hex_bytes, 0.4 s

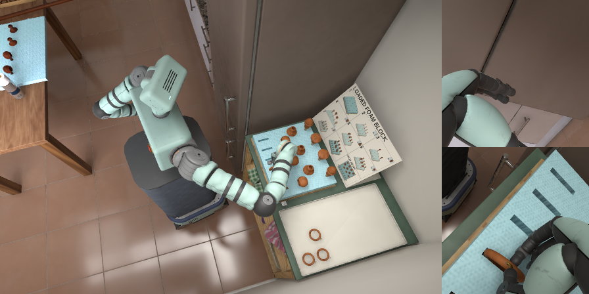R 226 1309 491, 7 88 -47, -19 47 86, 0, tips 15 29 90, 16 46 92, 6 37 56. L -375 1524 965, 3 94 33, -92 16 -35, 81, tips 13 10 103, 18 -89 104, 3 -90 105. Base. Camera 2216, -3 91 42, 100 3 0

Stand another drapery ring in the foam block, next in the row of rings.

808811825800800800FFF800800800800800800800800800800800800800800800000800800800800800800800800800800800800
